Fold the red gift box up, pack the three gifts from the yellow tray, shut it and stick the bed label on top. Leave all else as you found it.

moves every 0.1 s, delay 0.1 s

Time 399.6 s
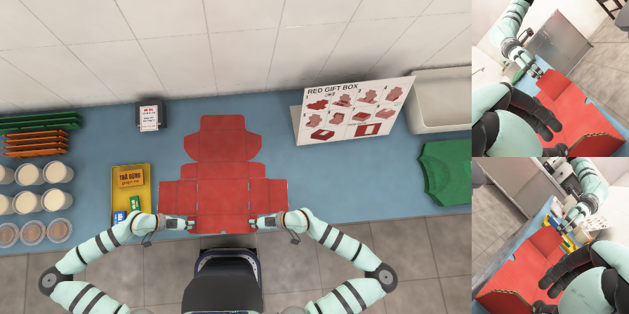C578 R518777244466594500406466499010t513534601i518556605m503557605e611726204 L452777243533594501406533499010t513466601i518443605m503443605e359726202

R498479498t501497501 L502479498t501503502
R512483497500500499500t499483504i500505500m500505500 L488483497500500501500t499517504i500495500m500495500
R526500498500500494500t499476504i500510500m500510500 L474500497500500506500t498524504i500490500m500489500
R529518500500500490500t499479503i500510500m500510500 L471518499500500510500t498521503i500490500
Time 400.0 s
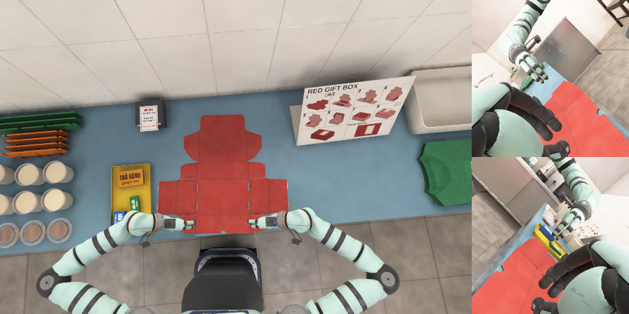C578 R519772244464593500407464498018t514529603i518559606m503559605e612725202 L451772243536593501407536499018t514472603i518441606m503441605e358725200

R522531500500500487500 L477531500499500513500t499513501
R509534501500500488500t500494500 L491534500499500512500
R494529500500500492500 L506529500500500508500
R483513499501500495500 L516513500501500505500
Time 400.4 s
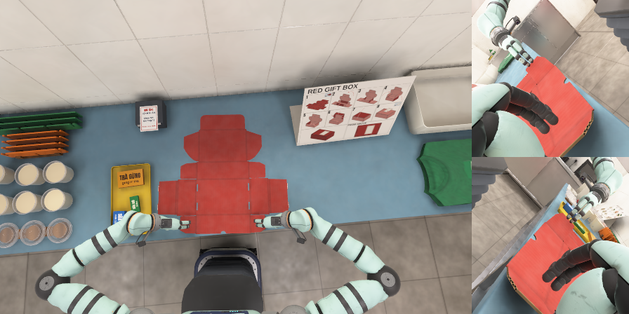C578 R527786244479598499402479498042t513512604i518567606m503567605e612725201 L443786243520598500402520498043t512488605i518433606m503433605e358725199

R477491498 L523491499
R475478497 L525478498
R475477497 L525477498
R474483498 L525483499
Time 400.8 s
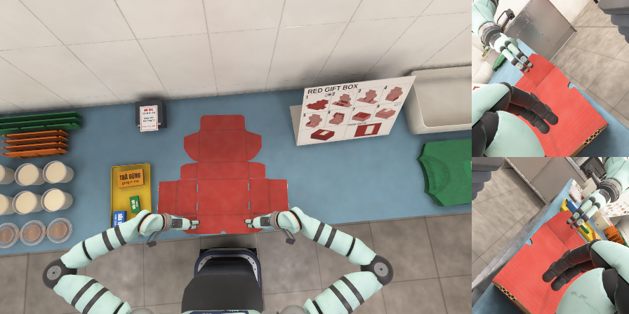C578 R517783244483599500401483498044t513511604i518567606m503567605e608726208 L453783243517599501401517499044t512489605i518432606m503432605e362726206

R473490499 L528490500e515499522
R472497499e483502522 L528497500e517502523
R473504499e482504521 L527504499e518506522
R478509499500500502500 L522509499500500498500
